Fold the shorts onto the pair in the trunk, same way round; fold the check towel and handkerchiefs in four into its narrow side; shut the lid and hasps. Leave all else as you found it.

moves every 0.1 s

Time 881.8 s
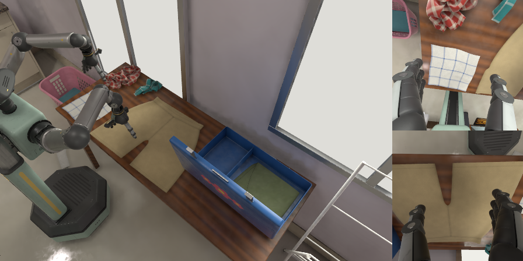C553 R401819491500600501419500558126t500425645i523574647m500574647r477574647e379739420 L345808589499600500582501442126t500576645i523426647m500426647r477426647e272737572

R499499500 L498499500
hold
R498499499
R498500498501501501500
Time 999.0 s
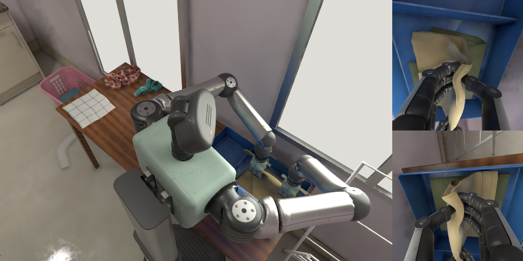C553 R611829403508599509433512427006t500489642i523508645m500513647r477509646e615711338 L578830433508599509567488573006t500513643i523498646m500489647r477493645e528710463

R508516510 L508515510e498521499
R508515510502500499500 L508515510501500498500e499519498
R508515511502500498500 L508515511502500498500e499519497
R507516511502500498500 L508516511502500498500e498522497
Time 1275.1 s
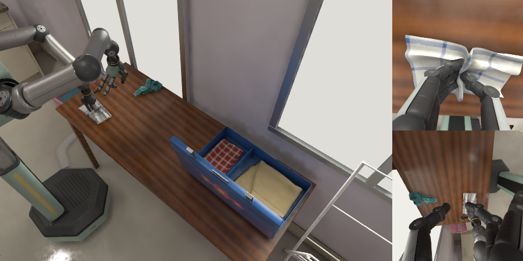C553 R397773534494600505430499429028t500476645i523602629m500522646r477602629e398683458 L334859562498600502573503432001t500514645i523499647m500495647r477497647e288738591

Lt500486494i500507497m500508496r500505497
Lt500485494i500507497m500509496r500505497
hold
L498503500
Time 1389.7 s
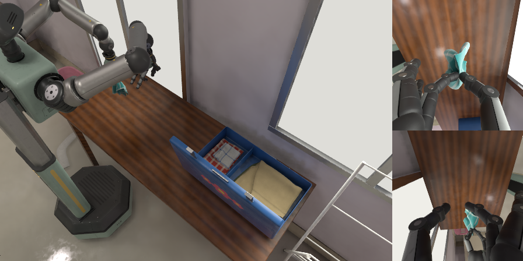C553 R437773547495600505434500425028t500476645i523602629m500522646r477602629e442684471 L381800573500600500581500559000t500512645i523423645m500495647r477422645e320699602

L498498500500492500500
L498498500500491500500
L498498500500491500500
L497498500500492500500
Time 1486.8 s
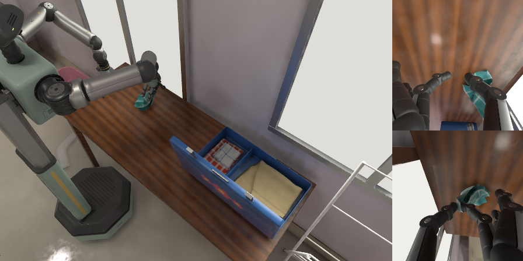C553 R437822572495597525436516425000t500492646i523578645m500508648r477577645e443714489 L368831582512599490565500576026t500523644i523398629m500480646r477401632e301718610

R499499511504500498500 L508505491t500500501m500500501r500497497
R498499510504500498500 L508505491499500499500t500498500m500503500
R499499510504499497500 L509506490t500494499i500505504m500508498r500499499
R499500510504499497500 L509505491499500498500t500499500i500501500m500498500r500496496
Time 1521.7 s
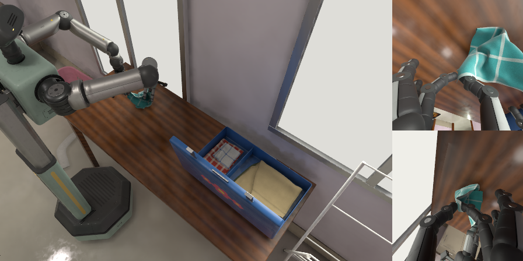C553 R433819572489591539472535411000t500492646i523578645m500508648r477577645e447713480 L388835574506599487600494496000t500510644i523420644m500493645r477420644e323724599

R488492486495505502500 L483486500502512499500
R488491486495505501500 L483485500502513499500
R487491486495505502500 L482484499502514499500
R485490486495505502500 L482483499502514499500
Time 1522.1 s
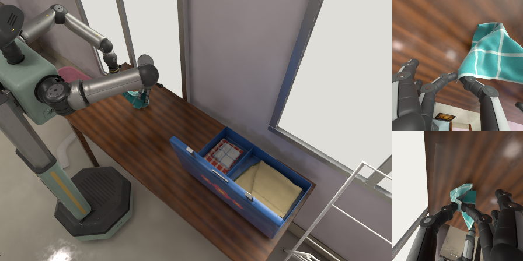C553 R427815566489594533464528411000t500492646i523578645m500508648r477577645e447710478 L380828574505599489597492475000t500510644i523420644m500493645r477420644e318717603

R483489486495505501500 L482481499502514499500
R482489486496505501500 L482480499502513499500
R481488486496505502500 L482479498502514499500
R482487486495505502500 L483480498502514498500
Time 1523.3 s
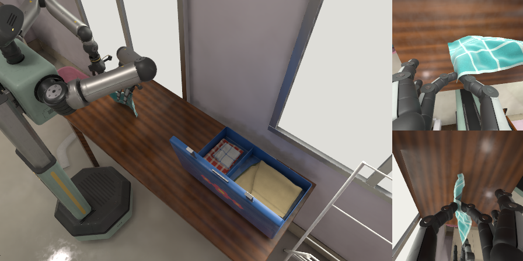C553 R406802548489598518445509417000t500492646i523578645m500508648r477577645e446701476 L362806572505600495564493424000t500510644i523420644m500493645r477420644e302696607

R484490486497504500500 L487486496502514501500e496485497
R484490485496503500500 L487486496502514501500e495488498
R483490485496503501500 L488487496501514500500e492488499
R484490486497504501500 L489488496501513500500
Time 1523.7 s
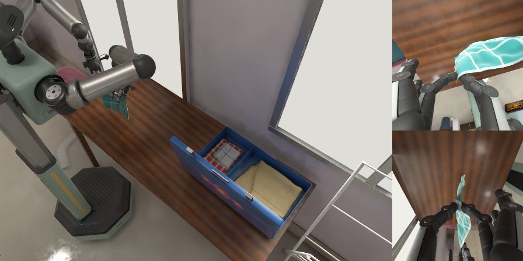C553 R398798541489599513440504420000t500492646i523578645m500508648r477577645e446698477 L356799570504600496544495410000t500510644i523420644m500493645r477420644e299689606

R486491488497504500500 L490489496501512501500
R488493488497503500500 L492490496501511501500
R489494490498502500500 L493492497501509500500
R491495492498502500500 L494494497501507500500
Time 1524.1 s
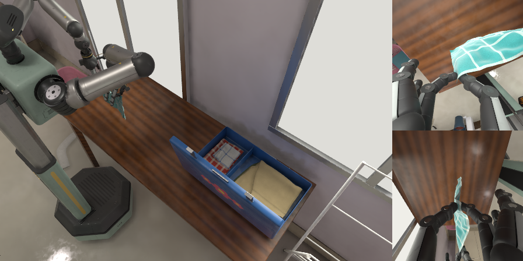C553 R393795536490599510436501423000t500492646i523578645m500508648r477577645e445696477 L353795569503600497530497405000t500510644i523420644m500493645r477420644e297686605

R493496494 L496495498501505500500
R495497495499501500500 L497496498501504500500
R497498497 L498498498
hold
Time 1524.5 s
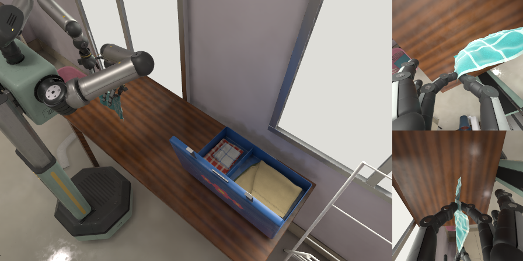C553 R392794535490599509435500424000t500492646i523578645m500508648r477577645e444695478 L352794568503600498525498403000t500510644i523420644m500493645r477420644e297684605

hold
hold
hold
hold
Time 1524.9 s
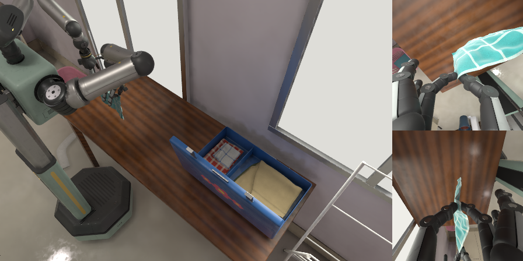C553 R392794535490599509435500424000t500492646i523578645m500508648r477577645e444695478 L352794569503600498525498403000t500510644i523420644m500493645r477420644e297684605

L500499499
hold
hold
hold
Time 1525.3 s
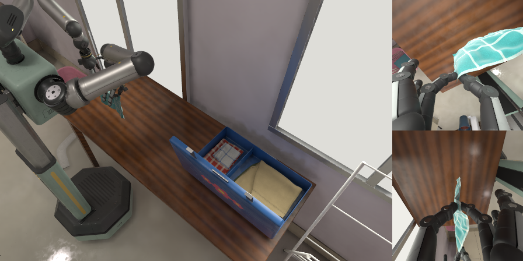C553 R392794535490599509435500424000t500492646i523578645m500508648r477577645e444695478 L352794568503600498525498403000t500510644i523420644m500493645r477420644e297684605

hold
hold
hold
hold
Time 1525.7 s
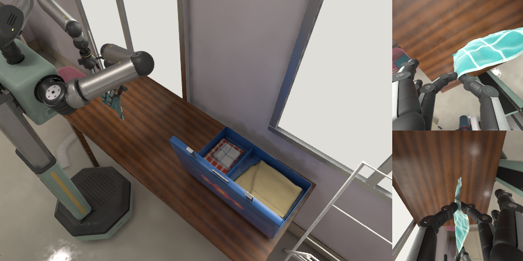C553 R392794535490599509435500424000t500492646i523578645m500508648r477577645e444695478 L352794568503600498525498403000t500510644i523420644m500493645r477420644e297684605

hold
hold
hold
hold
hold
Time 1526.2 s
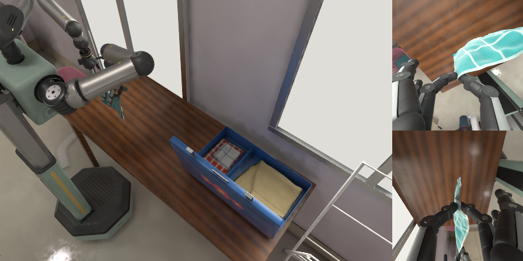C553 R392794535490599509435500424000t500492646i523578645m500508648r477577645e444695478 L352794568503600498525498403000t500510644i523420644m500493645r477420644e297684605

hold
hold
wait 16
R500501499 L499501500
R500502499 L498502500
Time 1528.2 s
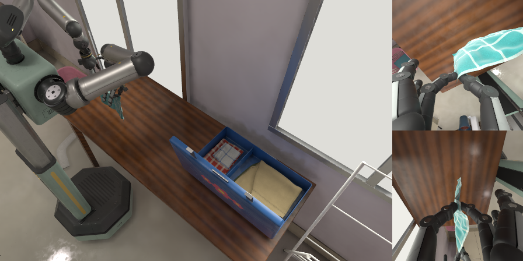C553 R392795535490599509435500424000t500492646i523578645m500508648r477577645e444695478 L352795569503600498525498403000t500510644i523420644m500493645r477420644e297684605

R501503499 L498504501
R502504499 L499506502
R503506499501500501500 L499507503
R504508500 L500508504499501500500
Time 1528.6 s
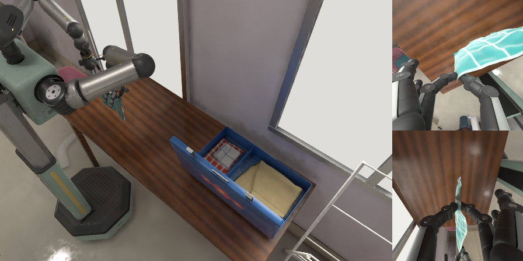C553 R393797535489599509435500424000t500492646i523578645m500508648r477577645e445697477 L352797570503600498525498403000t500510644i523420644m500493645r477420644e297686606

R505510502e500504502 L502509505
R505510505 L504511507
R506510508 L506512509
R508511510 L508511511
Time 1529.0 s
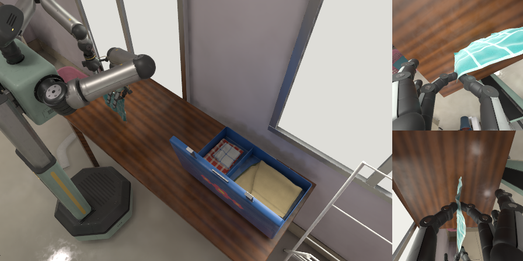C553 R396801537489599510435500424000t500492646i523578645m500508648r477577645e445699478 L354802573502600497525497403000t500510644i523420644m500493645r477420644e298690607

R509512511 L510510511501500499500
R509512511 L510511511
R509512511 L510512511
R509512511 L509513511
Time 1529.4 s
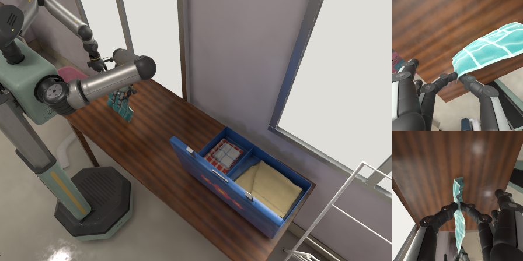C553 R400807542489599509435500424000t500492646i523578645m500508648r477577645e445703481 L359807578503600498524497403000t500510644i523420644m500493645r477420644e301694607

R509513512 L509513511
R509513512 L509513511
R509514511 L509514511
R509515511 L510514511
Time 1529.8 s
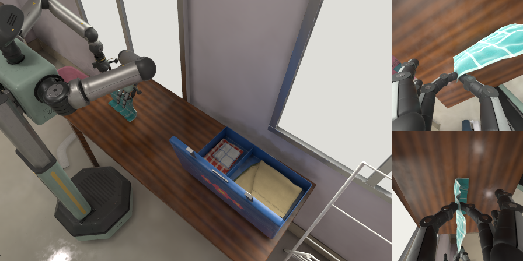C553 R405814549489599509435500424000t500492646i523578645m500508648r477577645e444707484 L364815584503600497524497403000t500510644i523420644m500493645r477420644e304698607

R510515511 L510515511
R510514511 L510515512
R509514512 L509514512
R509514512e495507512 L509514511
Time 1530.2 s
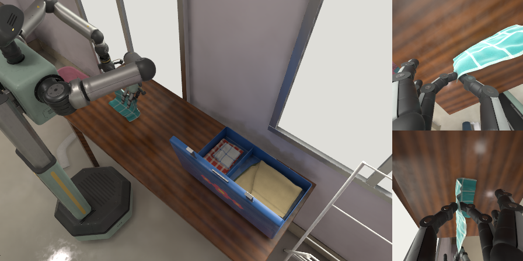C553 R410821554489599509435500424000t500492646i523578645m500508648r477577645e443711488 L368822590503600497524497403000t500510644i523420644m500493645r477420644e308703607

R509514511 L509514511
R509514511 L510514512
R509514511 L510514511
R509513512 L509513511
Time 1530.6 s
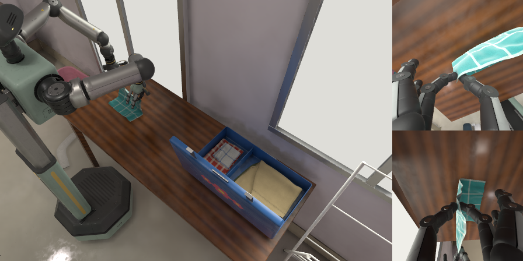C553 R415828560489599510435500424000t500492646i523578645m500508648r477577645e441715492 L373828595503600497524497403000t500510644i523420644m500493645r477420644e312708605

R508512510 L508512510
R507511508 L507511508
R506508507 L505508507
R504507505 L504506506
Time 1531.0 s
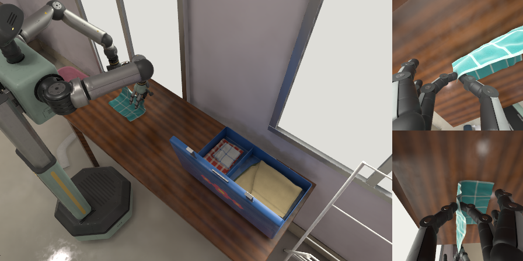C553 R418832564489599510435500424000t500492646i523578645m500508648r477577645e439718496 L376833599503600497524497403000t500510644i523420644m500493645r477420644e316712604

R503505504 L503505503
R502503502 L502503502
R501501501 L501501501
hold
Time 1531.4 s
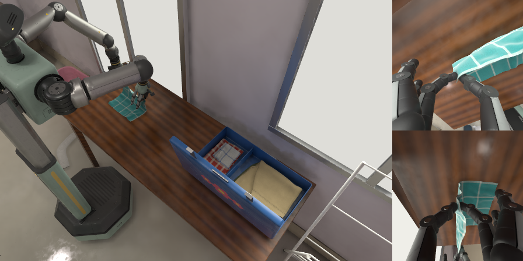C553 R419834565489599510435500424000t500492646i523578645m500508648r477577645e439720497 L377834600503600498524497403000t500510644i523420644m500493645r477420644e317714603

hold
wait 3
R500499498
hold
hold
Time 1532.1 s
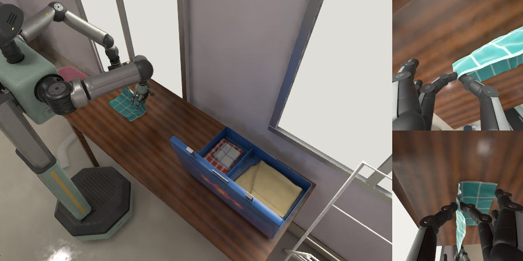C553 R419834564489599510435500424000t500492646i523578645m500508648r477577645e439720497 L377834600503600498524497403000t500510644i523420644m500493645r477420644e317714603

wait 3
R498500498 L498500499
R497502497 L497502497
R496503496 L496503496
R495504495 L495504495
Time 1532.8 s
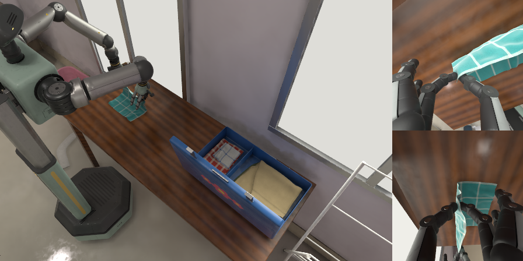C553 R418835564489599510435500424000t500492646i523578645m500508648r477577645e439720496 L377835599503600498524497403000t500510644i523420644m500493645r477420644e317714604

R494505493499500500500 L493506494
R493506492 L492507493
R492508492500500499500 L491508491
R491509491 L491509491500499500500
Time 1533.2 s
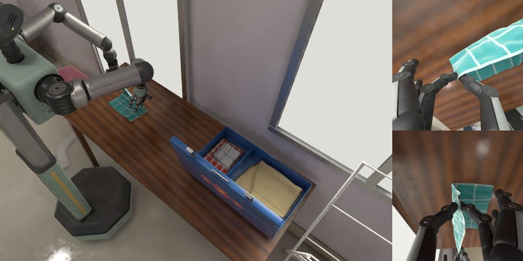C553 R416837561489599509435500424000t500492646i523578645m500508648r477577645e439722496 L374838597503600498524497403000t500510644i523420644m500493645r477420644e315716604

R490509490 L491510490
R490509490499500500500 L491510490
R491509490 L490510490
R491509490500500499500 L490509490
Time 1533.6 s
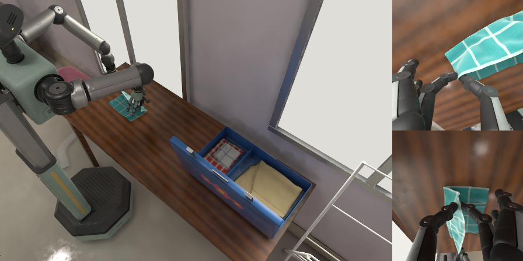C553 R412843557490599508435500424000t500492646i523578645m500508648r477577645e439725495 L370843592503600498525497403000t500510644i523420644m500493645r477420644e314719605

R491510490500500499500 L490509491e496514502
R491510490e498505503 L490510491e494515502
R491509490499500500500e498505503 L490510490e495512501
R491508491e499511499 L491509491e496513501
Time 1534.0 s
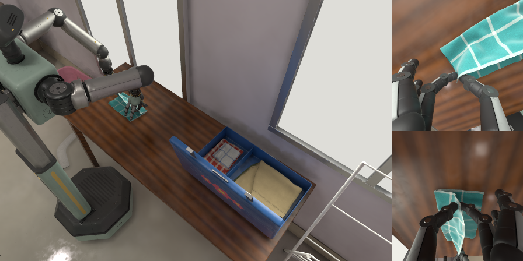C553 R408847553491599507435500424000t500492646i523578645m500508648r477577645e439727495 L366848588503600498525497403000t500510644i523420644m500493645r477420644e312724606

R490509490500500499500e500516495 L490510490e492517502
R491509490e499514496 L491509490e495515501
R492508491 L492509491
R493507492499500500500 L493507493
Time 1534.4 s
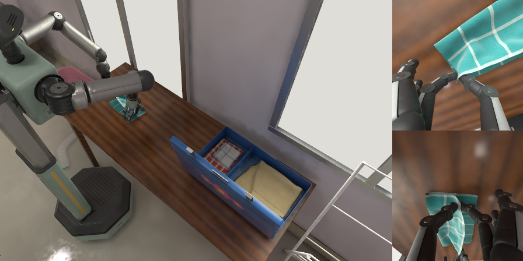C553 R405851549492599507435500424000t500492646i523578645m500508648r477577645e439733493 L362852585503600498525497403000t500510644i523420644m500493645r477420644e309730606

R494506493 L493506494
R495505494 L495505495
R496503496 L496503496
R497502497 L496502496
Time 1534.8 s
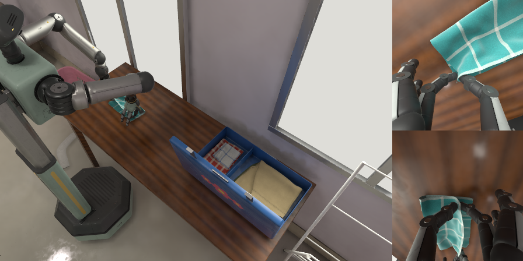C553 R403854547492599506435499424000t500492646i523578645m500508648r477577645e439734493 L360855583503600498525497403000t500510644i523420644m500493645r477420644e308731606

hold
R499500499500500499500
hold
hold
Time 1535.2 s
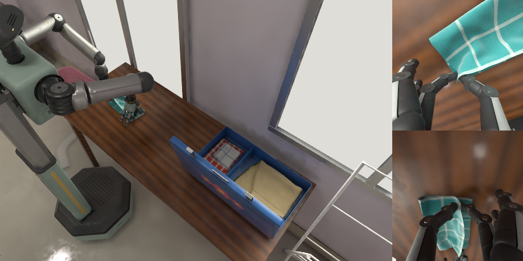C553 R402855546492600506435500424000t500492646i523578645m500508648r477577645e438735494 L360855582503600498525497403000t500510644i523420644m500493645r477420644e308732606

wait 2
R499500498 L499500498
R498501497 L498502497500500501500
R496503495 L496503496
R496504495 L495504495
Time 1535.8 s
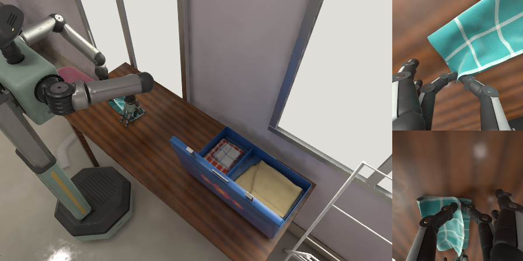C553 R402855546492600506435500424000t500492646i523578645m500508648r477577645e438735493 L359856581502600497525497403000t500510644i523420644m500493645r477420644e309732606

R496504494 L495504495
R495504494500500499500 L496503495
R496503495 L497503496
R497502497 L497502497
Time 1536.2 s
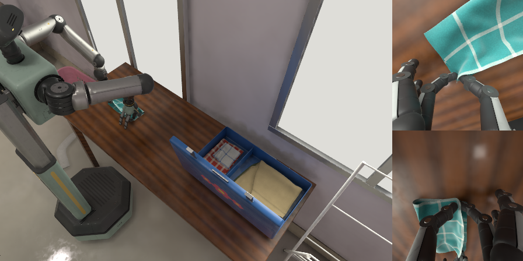C553 R400857543493600506435500424000t500492646i523578645m500508648r477577645e438737493 L357858579502600497525497403000t500510644i523420644m500493645r477420644e308734606

L498501498500499500500
hold
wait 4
R499499499t500513493i500502499m500479489r500503499 L499499500t500497499i500498499m500503499r500497499
R499499498t500502497i500512494m500492495r500511494 L498498500t500503500i500490495m500496500r500489494
